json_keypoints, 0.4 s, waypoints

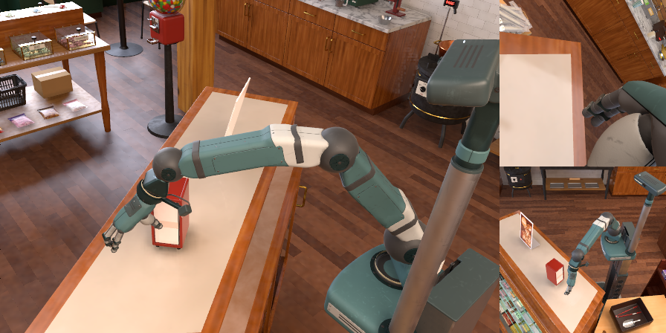R 491 508 1412, 26 -23 -94, 20 96 -18, 96, tips 15 -13 123, 22 105 124, 4 106 126. Camera -296 920 2242, 58 -57 -57, -66 -74 7
{"arm": {"points": [460.3, 535.9, 1524.5, 479.1, 452.1, 1422.6, 502.7, 563.7, 1401.2], "thumb": [15.1, -12.8, 122.8], "index": [21.6, 105.5, 124.1], "middle": [3.9, 105.7, 125.7]}}

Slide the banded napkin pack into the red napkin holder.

{"done": true}
